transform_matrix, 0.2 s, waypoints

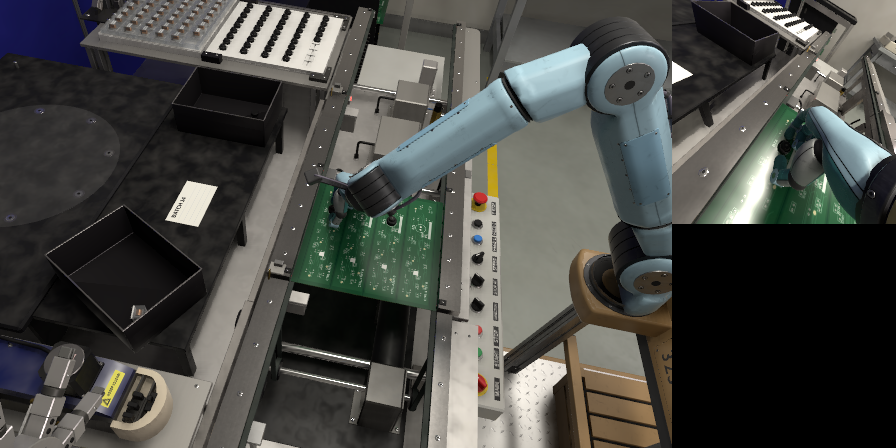R 843 -88 83, 24 3 -97, 13 -99 0, 17, tips 17 24 107, 17 69 108, 6 43 74, -10 40 66, -21 39 60. Camera 765 599 867, 6 -64 -77, -98 -19 8
matrix: 0.962 0.128 0.242 0.843 0.124 -0.992 0.030 -0.088 0.244 0.001 -0.970 0.083; gripper: 0.017; thumb: 0.017 0.024 0.107; index: 0.017 0.069 0.108; middle: 0.006 0.043 0.074; ring: -0.010 0.040 0.066; little: -0.021 0.039 0.060

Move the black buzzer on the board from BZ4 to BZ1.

gripper: 0.011; thumb: 0.018 0.028 0.107; index: 0.018 0.064 0.108; middle: 0.006 0.044 0.073; ring: -0.010 0.040 0.065; little: -0.021 0.039 0.059
